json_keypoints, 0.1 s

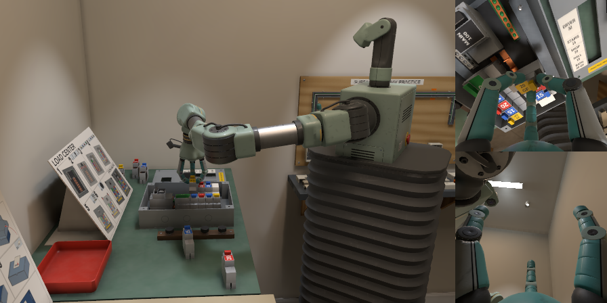R 205 -203 345, -1 15 99, 90 -43 7, 142, tips 0 -82 147, 71 41 147, -71 41 147. L 567 267 109, 10 -13 -99, 60 -78 16, 22, tips 0 18 145, 17 -10 146, -17 -10 146. Base. Camera -260 1302 604, 53 -80 -29, -84 -55 1
{"right": {"points": [205.9, -221.1, 226.4, 132.0, -167.7, 338.9, 277.8, -237.7, 351.0], "thumb": [0.0, -81.9, 146.6], "index": [70.8, 40.9, 146.7], "middle": [-70.8, 40.9, 146.7]}, "left": {"points": [555.3, 282.7, 227.4, 579.9, 250.5, 112.5, 554.3, 283.6, 105.5], "thumb": [0.0, 18.4, 145.2], "index": [16.9, -9.8, 145.9], "middle": [-17.2, -9.6, 145.6]}, "base": [0.0, 0.0, 0.000]}

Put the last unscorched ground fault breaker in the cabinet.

{"right": {"points": [205.8, -221.0, 226.5, 131.9, -167.6, 339.0, 277.6, -237.5, 351.1], "thumb": [0.0, -81.8, 146.7], "index": [70.7, 40.8, 146.8], "middle": [-70.7, 40.8, 146.8]}, "left": {"points": [550.7, 279.4, 225.9, 570.9, 253.7, 109.7, 554.4, 275.4, 105.3], "thumb": [0.0, 7.7, 140.7], "index": [-0.9, -0.6, 136.7], "middle": [0.6, -1.4, 136.6]}, "base": [0.2, 0.0, 0.000]}
